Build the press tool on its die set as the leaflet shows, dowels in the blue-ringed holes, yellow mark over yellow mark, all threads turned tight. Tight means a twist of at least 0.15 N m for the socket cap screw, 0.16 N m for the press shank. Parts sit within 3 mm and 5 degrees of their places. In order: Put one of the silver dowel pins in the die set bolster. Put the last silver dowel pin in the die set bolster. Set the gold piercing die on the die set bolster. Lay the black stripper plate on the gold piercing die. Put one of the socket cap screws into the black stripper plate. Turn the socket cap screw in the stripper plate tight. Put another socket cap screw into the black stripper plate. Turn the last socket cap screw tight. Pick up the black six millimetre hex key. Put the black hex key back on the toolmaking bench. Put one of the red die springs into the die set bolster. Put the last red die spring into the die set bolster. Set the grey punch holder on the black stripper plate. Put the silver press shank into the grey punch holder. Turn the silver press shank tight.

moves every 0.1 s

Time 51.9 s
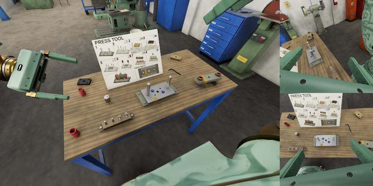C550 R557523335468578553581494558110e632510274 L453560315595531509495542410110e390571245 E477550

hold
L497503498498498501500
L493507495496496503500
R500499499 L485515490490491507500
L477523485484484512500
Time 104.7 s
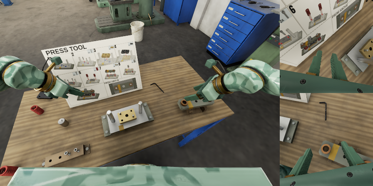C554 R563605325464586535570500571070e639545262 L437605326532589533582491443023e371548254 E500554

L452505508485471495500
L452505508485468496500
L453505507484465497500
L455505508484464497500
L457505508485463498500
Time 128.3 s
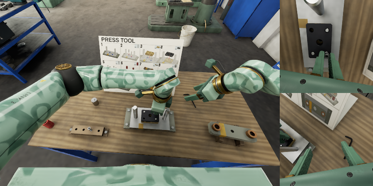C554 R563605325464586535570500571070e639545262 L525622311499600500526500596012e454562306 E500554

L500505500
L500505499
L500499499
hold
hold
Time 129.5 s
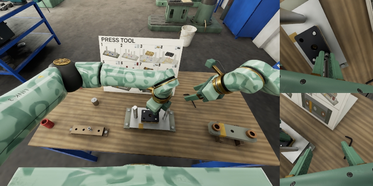C554 R563605325464586535570500571070e639545262 L525623311500600500576500565012e454557307 E500554

L498500499500559501500
L498500499500559501500
L498500499500558501500
L498500499500558501500
L498500499500558502500
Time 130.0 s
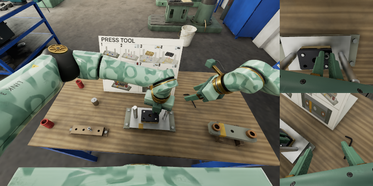C554 R563605325464586535570500571070e639545262 L525623311501600500592499460012e455549309 E500554

L498500499500558502500
L498500499500559501500
L498500499500559501500
L498500500500558501500e504491500
L498500500500558501500
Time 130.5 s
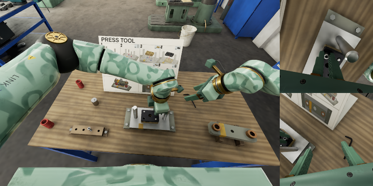C554 R563605325464586535570500571070e639545262 L525623312500600500503500400012e457542309 E500554

L498500500500558501500
L498500500500559501500
L498500499500559501500
L498500499501559501500
L498500499501558501500
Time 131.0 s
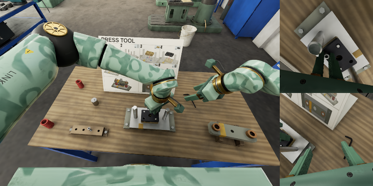C554 R563605325464586535570500571070e639545262 L525623312500600501411501454012e460536309 E500554

L498500499500558502500
L498500499500559502500
L498500499500559502500
L498500499500558502500
L498501499500550502510
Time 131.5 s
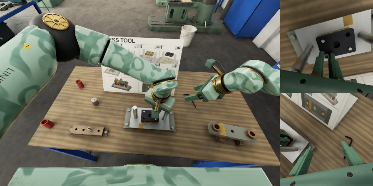C554 R563605325464586535570500571070e639545262 L525623312500600501414500551012e462532308 E500554

L498501499500509501509
L499499499500464500500e497505501
L499499499500444500500
L500500500500441500500
L500500500501442500500
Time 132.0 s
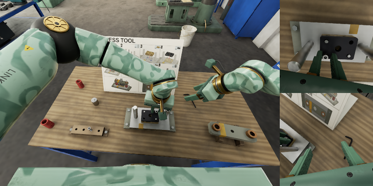C554 R563605325464586535570500571070e639545262 L525623312500600500401500512021e462534308 E500554

L499499499501442500500
L500499499501441499500
L500500499500441499500
L500500500500441499500e494512501
L500500500500442499500
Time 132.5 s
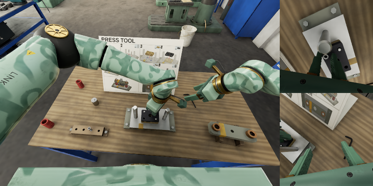C554 R563605325464586535570500571070e639545262 L525623311499600500446500416021e459539309 E500554

L500500500501442500500
L500500499501441500500
L500499499501441499500
L499499499500442499500
L500499500500442499500
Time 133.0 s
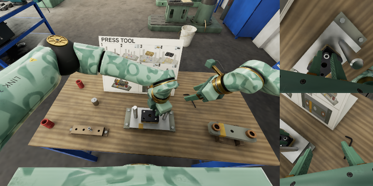C554 R563605325464586535570500571070e639545262 L524623311500600500553500415021e457544309 E500554

L500500500500442500500
L500500500500442500500
L500500500501441499500e495518498
L500500499501441499500
L500500499500442500500
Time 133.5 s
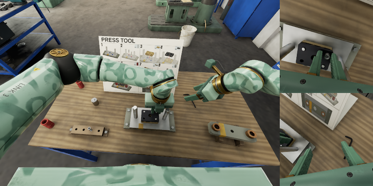C554 R563605325464586535570500571070e639545262 L525623312500600500599500511021e454553308 E500554

L500500499500442500500
L500500500500441500500
L500499500500441499500
L500499500501446499500
L500500499501467500500
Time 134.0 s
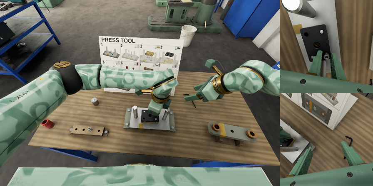C554 R563605325464586535570500571070e639545262 L525623312500600501535499594021e453561306 E500554

L500500499500489500500
hold
L500500500
L500500500500505500479
L500500499500525501500
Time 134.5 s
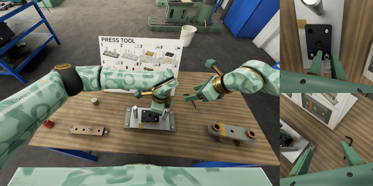C554 R563605325464586535570500571070e639545262 L525624312500600501528499596016e453562306 E500554

L500500499500547501500
L500500499500557501500
L499500499500559501500
L499500498500559501500
L499500498500558501500
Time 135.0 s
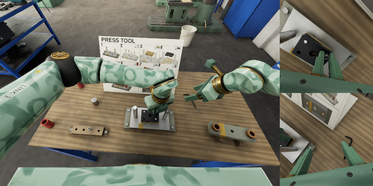C554 R563605325464586535570500571070e639545262 L525624312500600501597499526012e454553308 E500554

L499500498500558501500
L499500498500559501500
L498500498500559502500e504489501
L498500498500558502500
L498500498500558501500
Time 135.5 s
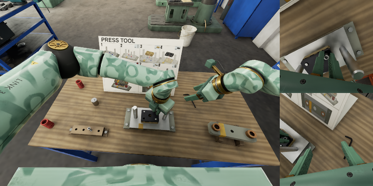C554 R563605325464586535570500571070e638545262 L525624312500600501565500424012e456546309 E500554

L498500499500558501500
L498500499500559501500
L498500499501559501500
L497500499501558502500
L497500499500558502500
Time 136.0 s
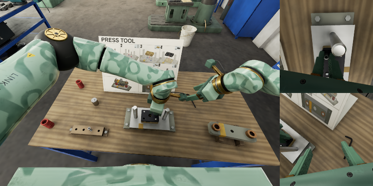C554 R563605325464586535570500571070e639545262 L525624312501600501470501405012e459539309 E500554

L497500499500559502500
L497500499500559501500
L498500499500558501500
L498500499501558502500
L498500499501558502500
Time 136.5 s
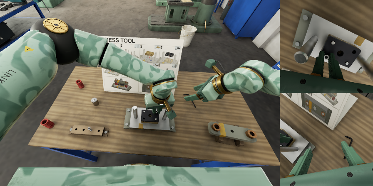C554 R563605325464586535570500571070e639545262 L525624312501600501400501497012e461534308 E500554

L498500500500558502500
L498500500500559502500
L498500500500551501510
L498500499500508501509e498503501
L498500499500464500500
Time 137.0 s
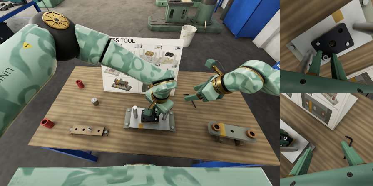C554 R563605325464586535570500571070e639545262 L525623311500600500428500569021e462532308 E500554

L499500500500445500500
L501499500500441500500
L501499500500441500500
L500500500500442499500
L500500500501442499500
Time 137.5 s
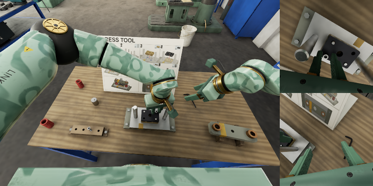C554 R563605325464586535570500571070e639545262 L525623312500600500402500478021e460535309 E500554

L500500499500441500500
L500499499500441499500
L500499500501442499500
L499500500500442499500
L500500500500441499500
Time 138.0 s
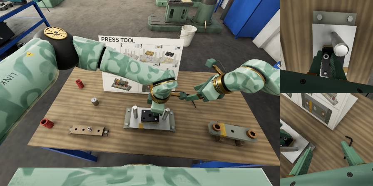C554 R563605325464586535570500571070e639545262 L525623311500600501488501401021e458540309 E500554

L500500499500441500500
L500499500500442500500
L500500500500442499500
L500500499501442499500e495515499
L500500499500442500500
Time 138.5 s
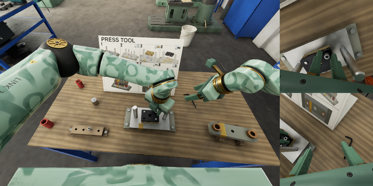C554 R563605325464586535570500571070e639545262 L525623311500600501584500446021e456546309 E500554

L500500500500441499500
L500500500500441499500
L500499499500442500500
L500499499500442500500
L500500499500442499500
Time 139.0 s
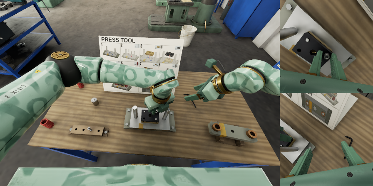C554 R563605325464586535570500571070e639545262 L525623311500600501590500543021e454555308 E500554

L500500499500442499500
L500500500500446500500
L500500500500466500500
hold
hold
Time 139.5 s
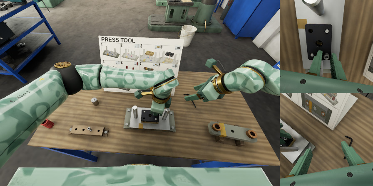C554 R563605325464586535570500571070e639545262 L525623311500600500526500597021e453561306 E500554

L500499499500500500500
hold
L500500500
L500500500500504500479
L499500500500525500500
L499500500500548500500
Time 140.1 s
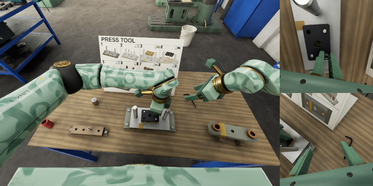C554 R563605325464586535570500571070e639545262 L525623312500600500533500594012e453559307 E500554

L499500499500557501500
L499500499500559501500e502486503
L499500499500559501500
L499500499500559501500
L499500499500558501500
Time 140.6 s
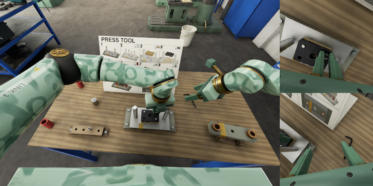C554 R563605325464586535570500571070e639545262 L525623312500600500599500515012e455551308 E500554

L499500499500558501500
L498500499500559501500
L498500499500559501500
L498500499500558501500
L498500499500558501500
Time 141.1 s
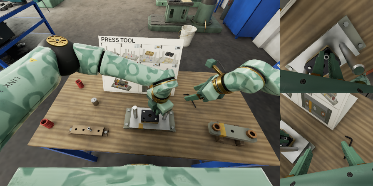C554 R563605325464586535570500571070e639545262 L525623312500600500547500411012e457543309 E500554

L498500499500559501500
L498500499500559501500
L498500499500558501500
L498500499500558501500
L498500499500558501500
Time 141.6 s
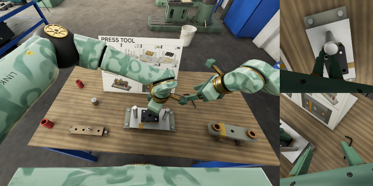C554 R563605325464586535570500571070e639545262 L525623312501600500440500420012e459537309 E500554

L498500499500558501500e504494499
L498500499500559501500
L498500499500559501500
L497500499500558501500
L497500499501558501500
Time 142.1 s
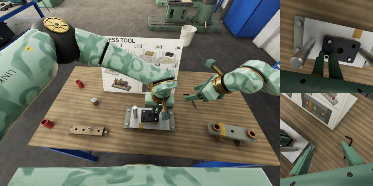C554 R563605325464586535570500571070e639545262 L525624312500600500400500508012e461534308 E500554

L497500499501559502500
L497500499500551502510
L498500499500508501509
L498500499500464501500
L498500499500445501500
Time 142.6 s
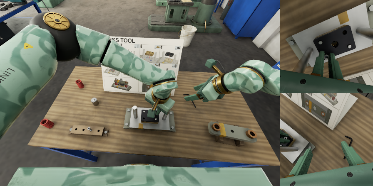C554 R563605325464586535570500571070e639545262 L525624312500600501422500563012e463532308 E500554

L498500499500440500500
L498500499500439500500e493511502
L499500499500440500500
L500500500500441500500
L500499500500442500500
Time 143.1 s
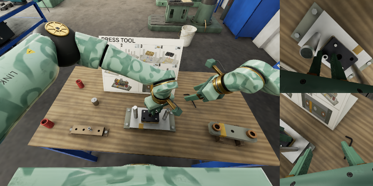C554 R563605325464586535570500571070e639545262 L525624311499600500415499447021e460537309 E500554

L500499499501442499500
L500500500501442499500
L500500500500441500500
L500500499500441500500
L500500500501442500500
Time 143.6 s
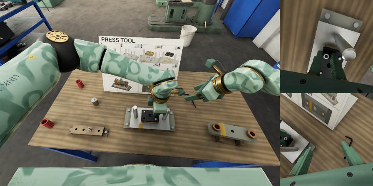C554 R563605325464586535570500571070e639545262 L525624311499600500511500401021e458542309 E500554

L500499500501442499500
L500499500500441499500
L500500499500442499500
L500500499500442500500
L500500499500441500500
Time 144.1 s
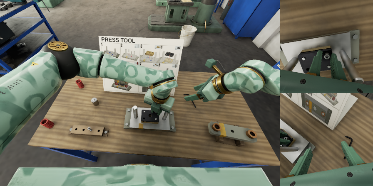C554 R563605325464586535570500571070e639545262 L525624311500600500590500456021e455548309 E500554

L500500500501441500500
L500499500501442500500
L500500499500442499500
L500500499500442499500
L500499500500442500500e498519495
